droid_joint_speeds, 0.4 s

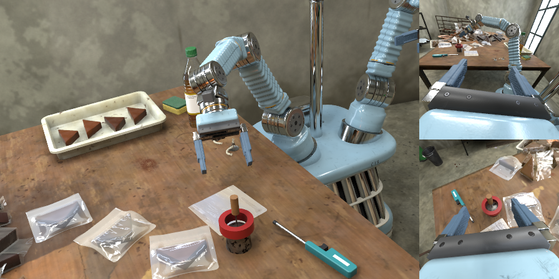R joints 69 4 32 72 10 46 144, 503 -619 188, 76 -21 -61, -26 -97 0, 94. L joints -23 -11 -17 112 62 86 77, 326 78 259, -13 -99 -9, -99 13 -9, 94. Torso joints 187. Camera 1322 -956 759, -81 30 -49, 40 91 -11

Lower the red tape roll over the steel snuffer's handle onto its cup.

done
